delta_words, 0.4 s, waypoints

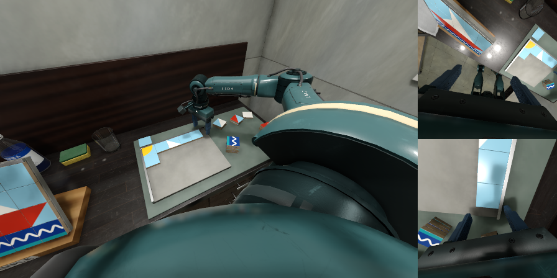R -35 438 499, 0 100 1, -73 -1 69, 72. L -391 125 142, 0 100 0, 71 0 71, 110. Base. Head -45 46. Camera 499, 0 72 69, 100 0 0

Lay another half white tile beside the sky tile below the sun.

R right 93 away 79 ccw 9 tipright 1 L right 0 B500500500
